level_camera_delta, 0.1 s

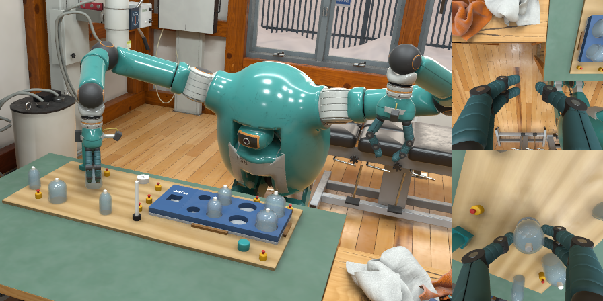R -349 629 1372, -1 100 0, 26 0 -97, 42, tips 0 -29 145, 12 29 146, -12 30 146. L 430 446 1192, 0 100 -1, -92 0 39, 24, tips 0 21 146, 12 -20 147, -12 -20 147. Base. Camera 690, 2 36 93, 100 -6 0

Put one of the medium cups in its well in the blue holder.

R547488489500500500485t500513497i500490498m500490498 L500500500500500500501t500500500i500500500m500500500 B500500500
